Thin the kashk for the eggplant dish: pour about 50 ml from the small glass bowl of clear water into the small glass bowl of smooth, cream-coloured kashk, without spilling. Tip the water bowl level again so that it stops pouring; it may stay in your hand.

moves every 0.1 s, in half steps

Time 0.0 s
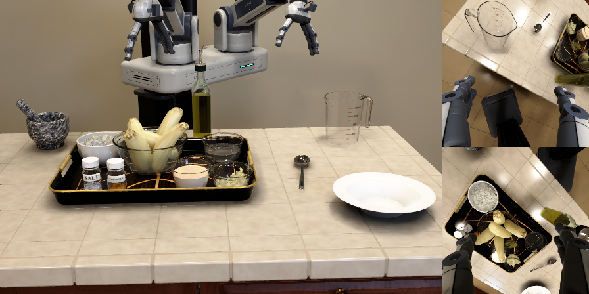C520 R455567634500600500568501573126t500425646i512574647m488574647e456516657 L567576708495590457415474455126t500575645i512426647m488426647e559531754

R500498502 L500498502
Rt500498499i500503499m500503499
Rt500490494i500510495m500510495
Rt500481487i500520488m500520488
Rt500477483i500524484m500524484
Rt500482485i500519486m500519486
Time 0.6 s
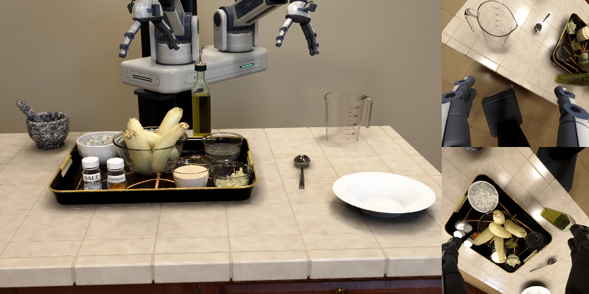C520 R455567634500600500568500574126t500408634i512591637m488591637e456516657 L567576708495590457415474455126t500575645i512426647m488426647e559531754

hold
Rt500496496
Rt500499499
Rt500500501i500499500m500499500
R502498500498504500500t500509508i500490506m500490506
R507498497496512497500t500512510i500487508m500487508
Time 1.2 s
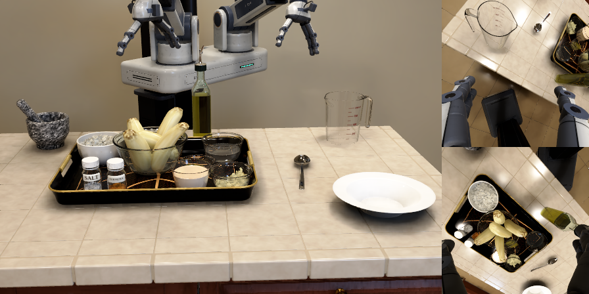C520 R455567633500600499569501572126t500403630i512594634m488594634e456516657 L567576708495590457415474455126t500575645i512426647m488426647e559531754

R514500492494524497500t500512510i500488508m500488508
R521502485493534495500t500506504i500496502m500496502
R528504480489546492500t500519509i500486506m500486506
R534506477488556490500t500505503i500497501m500497501
R541508476486564487500t500517508i500487506m500487506
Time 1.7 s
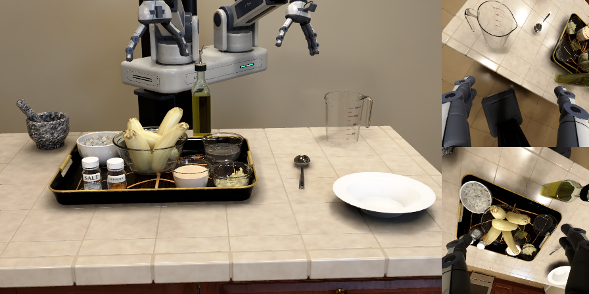C520 R462569628504599490592500540126t500419641i512580641m488580641e459518657 L567576708495590457415474455126t500575645i512426647m488426647e559531754

R545508475486566485500t500495498i500504499m500504499
R547508475486568485500t500507503i500496502m500496502
R548508478487570484500t500495499i500503500m500503500
R548508480487570482500t500494497i500505498m500505498
R548508482487568482500t500492496
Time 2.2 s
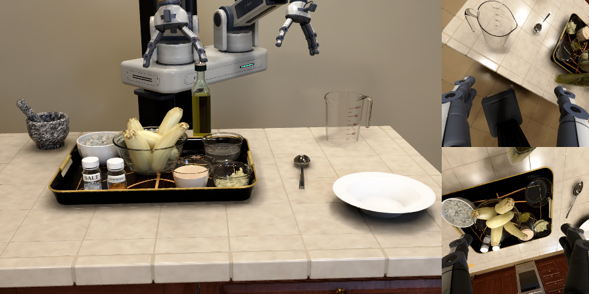C520 R475572621507596474597488480126t500418641i512582642m488582642e467522660 L567576708495590457415474455126t500575645i512426647m488426647e559531754

R547510484487568482500
R547510486487570482500
R549512488487570480500
R547512488487568480500
R546512490486568477500
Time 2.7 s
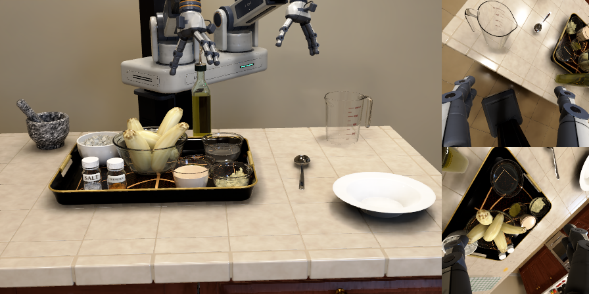C520 R487575617502592461565469431126t500415639i512584641m488584641e479527664 L567576708495590457415474455126t500575645i512426647m488426647e559531754

R546514494486568477500
R545516498486568477500
R543518499486566475500
R540520503486566475500
R540522505486566475500
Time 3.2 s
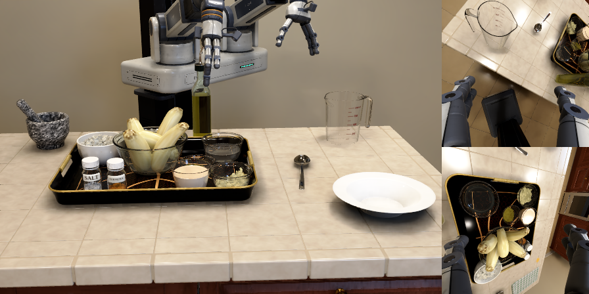C520 R498580615493586450507450413126t500415639i512584641m488584641e492534668 L567576708495590457415474455126t500575645i512426647m488426647e559531754

R539524507486566473500
R535528510484566473500
R531530511484566473500
R528530513483566471500
R526532515483564471500
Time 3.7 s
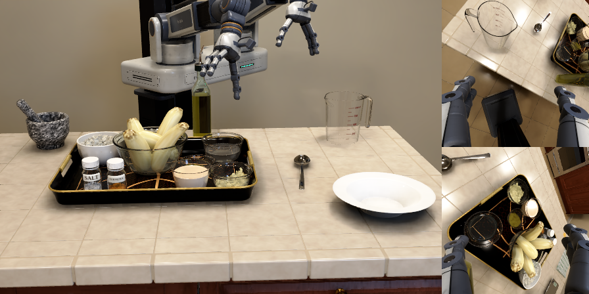C520 R507588618483582445447445435126t500415639i512584641m488584641e504542673 L567576708495590457415474455126t500575645i512426647m488426647e559531754

R524536516483564471500
R520540516481564470500
R516540515481564470500
R511544516479562468500
R509546516479562468500
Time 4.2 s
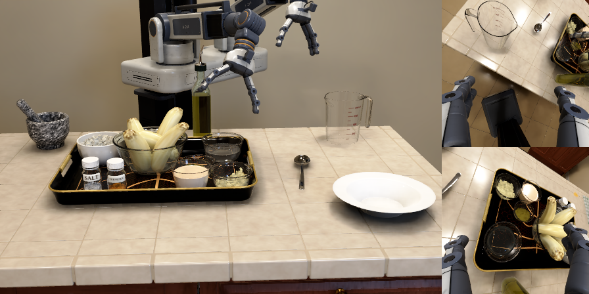C520 R511598621473578443413455480126t500415639i512584641m488584641e513553676 L567576708495590457415474455126t500575645i512426647m488426647e559531754

R503548517479562468500
R501550516479562468500
R495550515479560468500
R491548515479558470500
R489542514480550474500
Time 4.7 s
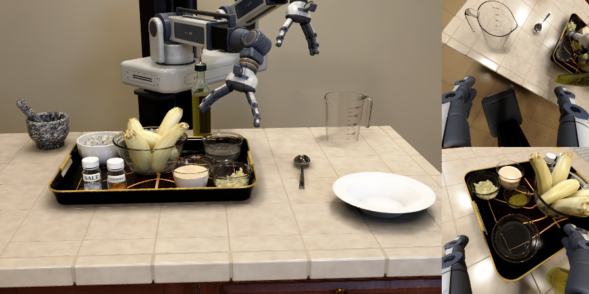C520 R510613625463576446410486541126t500415639i512584641m488584641e517565678 L567576708495590457415474455126t500575645i512426647m488426647e559531754

R489534514483542479500
R490524510489532484500
R493516507492522488500
R495508505495512493500
hold
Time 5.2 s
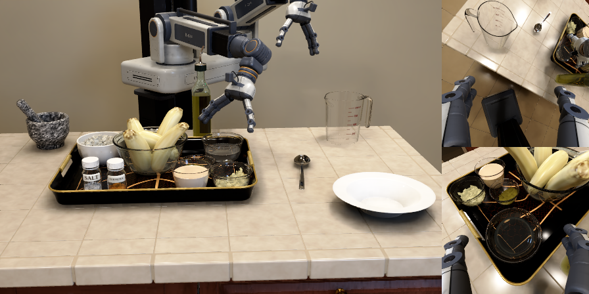C520 R508618627460575448420500560126t500415639i512584641m488584641e517570679 L567576708494590457415474455126t500575645i512426647m488426647e559531754

R500498502
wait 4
R500494502
hold
hold
R498500502t500501501
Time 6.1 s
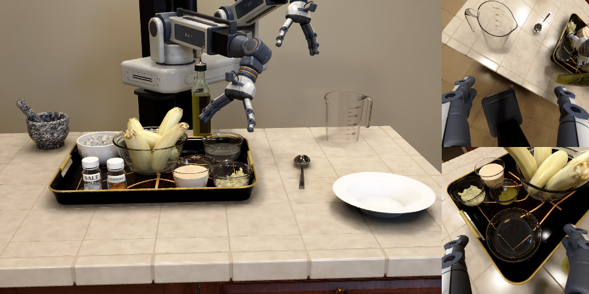C520 R508618627461576448420500560126t500415639i512584641m488584641e517570679 L567576708494590457415474455126t500575645i512426647m488426647e559531754

R498506498t500506504i500496503m500496503
R497514493500502500500
R494526487500504500500t500506503i500495503m500495503
R491538484500504500500t500502501
R491542484t500509503i500491503m500491503
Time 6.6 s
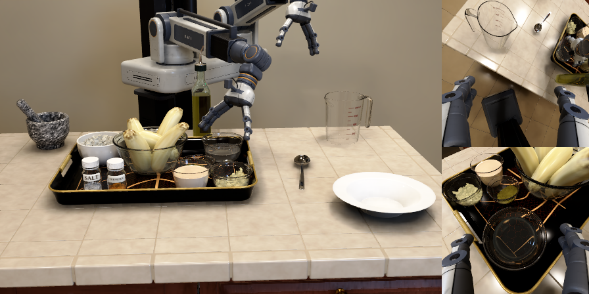C520 R507624624459576449421500562126t500421643i512579644m488579644e517575676 L567576708494590457415474455126t500575645i512426647m488426647e559531754

R490540486t500501501i500497502m500497502
R490530488t500508503i500492503m500492503
R493518493t500498499i500501500m500501500
R496506497
Rt500495498
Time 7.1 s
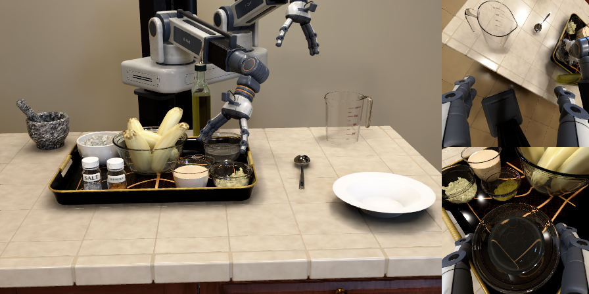C520 R505631621459576449421500562126t500425645i512574646m488574646e516581673 L567576708494590457415474455126t500575645i512426647m488426647e559531754

R500498502t500498500
hold
R500498502
Rt500507501i500497501m500497501
Rt500514501i500489501m500489501
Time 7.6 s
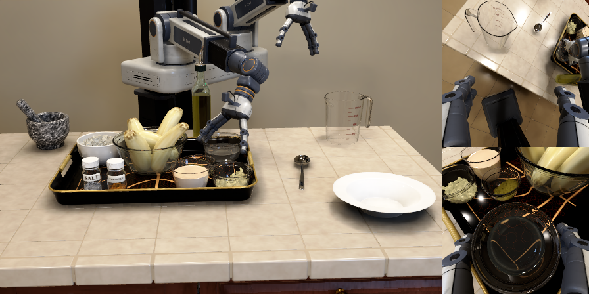C520 R505631621459576449421500562126t500424645i512575646m488575646e516581673 L567576708494590457415474455126t500575645i512426647m488426647e559531754

Rt500513500i500489501m500489501
Rt500496500i500488500m500488500
Rt500495500i500499500m500499500
Rt500508503i500495502m500498501
Rt500524504i500491503m500490503
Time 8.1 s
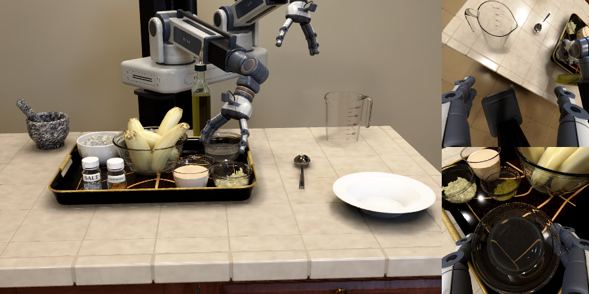C520 R505631621459576449421500562118t500430646i512566646m488564647e516581673 L567576708494590457415474455126t500575645i512426647m488426647e559531754

Rt500527504i500484504m500483503
Ri500481504m500482503
Rt500520503i500480504m500482503
R500496502t500519503
R500488502
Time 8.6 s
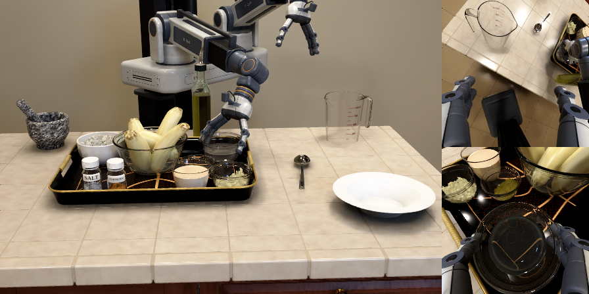C520 R505631621459576449421500562111t500436647i512566647m488562647e516581673 L567576708494590457415474455126t500575645i512426647m488426647e559531754

R500480502
R500468502
R498458502
R498442500500498500500
R497432495500494500500
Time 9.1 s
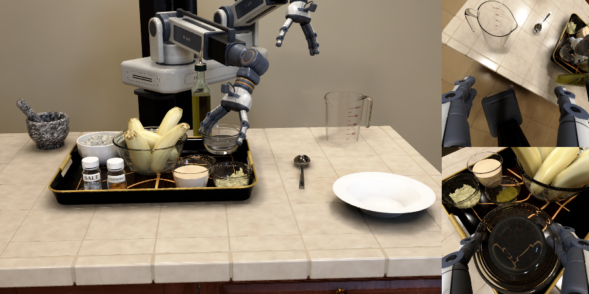C520 R505623621460576448421500561112t500435647i512566647m488562647e516574674 L567576708494590457415474455126t500575645i512426647m488426647e559531754

R495422491500490500500
R492414486500486500500
R487404480498480500500
R484402473498476500500
R482404462500472500500
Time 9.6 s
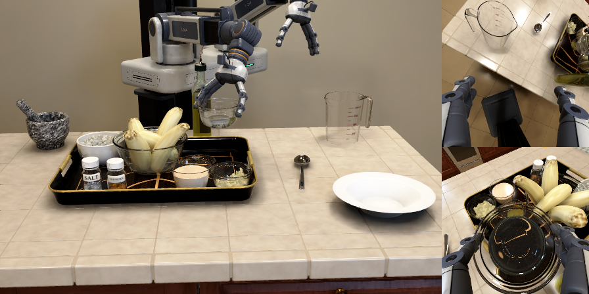C520 R503604617467576444414500551111t500435647i512566647m488562647e510557673 L567576708494590457415474455126t500575645i512426647m488426647e559531754

R479412454500468500500
R475426447498466500500
R471440444498464502500
R465454441498464502500
R462464439500464500500
